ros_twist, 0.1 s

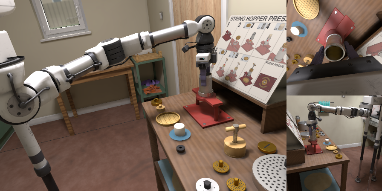R 850 278 166, 1 0 -100, 50 87 0, 63. Base. Camera 593 -474 467, -2 92 -40, 99 -5 -15

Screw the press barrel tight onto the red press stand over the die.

twist: {linear: {x: -0.003, y: 0.002, z: 0.001}, angular: {x: 0.00, y: 0.00, z: 0.00}}
gripper: {position: 0.023}
cmd_vel: {linear: {x: 0.000, y: 0.000}, angular: {z: 0.00}}
